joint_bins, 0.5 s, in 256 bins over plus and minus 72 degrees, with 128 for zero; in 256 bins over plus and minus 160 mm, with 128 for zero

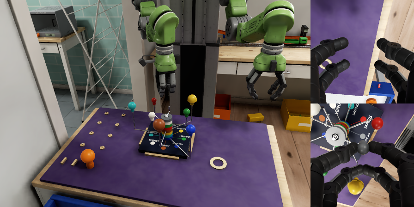R joints -25 -15 56 72 117 150 -63, 435 -36 980, 0 -1 -100, -90 -44 1, 10, tips 18 -12 145, 18 15 146, -18 5 142, -18 -4 142. L joints 18 -24 56 84 111 158 9, 407 304 984, 0 0 -100, -11 99 0, 38, tips 19 27 146, 18 -27 146, -18 -27 146, -18 27 146. Torso joints 823. Base. Camera 1203 155 1408, -82 -25 -52, -26 96 -6

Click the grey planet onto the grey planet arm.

122 136 120 127 132 124 138 0 128 128 128 127 128 127 128 128 128 128 128 128 128 128 128 128 128 128 128 77 128 128 128 128 128 128 128 128 128 128 128 128 128 128 128 128
